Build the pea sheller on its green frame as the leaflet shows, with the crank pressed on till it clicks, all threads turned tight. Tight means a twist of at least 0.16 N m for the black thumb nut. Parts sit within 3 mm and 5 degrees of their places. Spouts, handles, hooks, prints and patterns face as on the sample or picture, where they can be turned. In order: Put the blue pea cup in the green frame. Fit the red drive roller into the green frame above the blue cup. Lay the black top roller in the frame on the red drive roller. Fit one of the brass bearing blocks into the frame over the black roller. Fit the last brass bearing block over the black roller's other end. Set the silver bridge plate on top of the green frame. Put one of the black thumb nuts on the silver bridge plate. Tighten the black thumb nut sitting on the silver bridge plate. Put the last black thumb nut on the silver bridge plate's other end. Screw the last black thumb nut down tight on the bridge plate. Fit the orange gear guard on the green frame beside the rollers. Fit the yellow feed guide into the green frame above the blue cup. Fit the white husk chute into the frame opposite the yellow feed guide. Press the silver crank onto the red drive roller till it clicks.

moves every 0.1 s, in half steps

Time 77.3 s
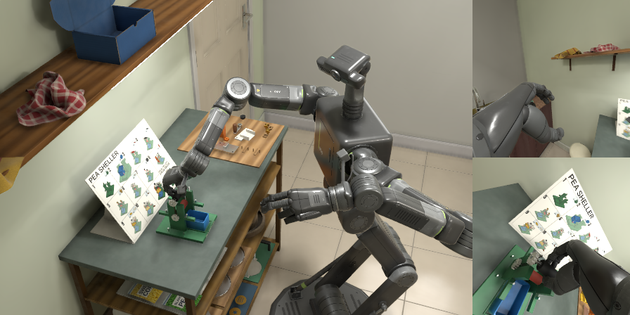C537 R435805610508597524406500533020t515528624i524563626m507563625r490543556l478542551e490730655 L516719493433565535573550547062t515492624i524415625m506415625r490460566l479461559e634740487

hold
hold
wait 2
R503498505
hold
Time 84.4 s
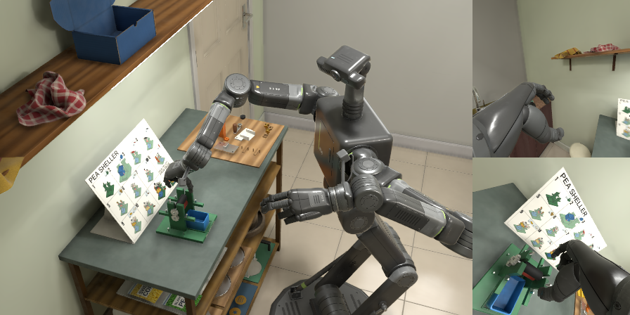C537 R438799613509597522408500538046t515506624i515590626m506543575r490540566l479539560e490729662 L516719492433565535573550547062t515492624i524415625m506415625r490460566l479461559e634740487

R528474549503548499500t500514500i500489500
R526484547503556497500t500512500i500489500
R526486547503558497500t500509500i500488500
R526488549503558497500t500501500i500496500
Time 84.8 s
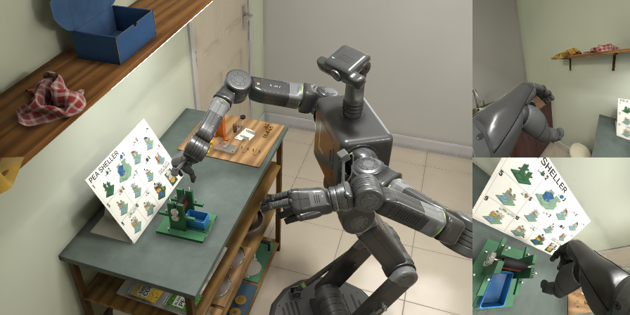C537 R444795622518597519426500567025t515520624i515577626m506543575r490540566l479539560e490727664 L516719493433565535573550547062t515492624i524415625m506415625r490460566l479461559e634740487

R527490551503558497500t501514497i502483497m500500497r500500498l500501498
R530492554503558497500t500501500i500496500m500500499r499500500l500501500e503488509
R533492558503558497500t501508498i501490498r500500499l500500499e507474511
R535492560501558496500t500495501i499504501m500500502r500500501l500499501e507472517
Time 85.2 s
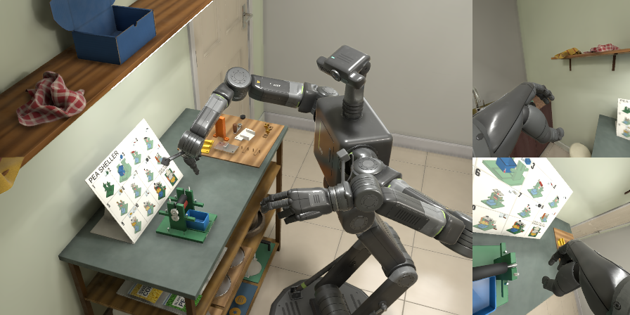C537 R449794630525596513454500589014t515526624i516568625m506543573r490540565l479540559e491725666 L516719493433565535573550547062t515492624i524415625m506415625r490460566l479461559e634740487

R536494561501558496500e506486534
R539496566500558494500e503498547
R538496568500558494500e504504556
R540498570499558496500e508502564
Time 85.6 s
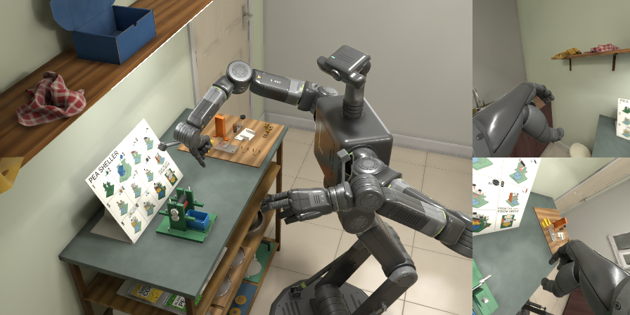C537 R458792643531595501496500600019t515523624i515570625m506543575r490540566l479539560e492723675 L516719493433565535573550547062t515492624i524415625m506415625r490460566l479461559e634740487

R542500571501558496500
R543500572499556496500
R545502574499558496500
R546502577499558496500
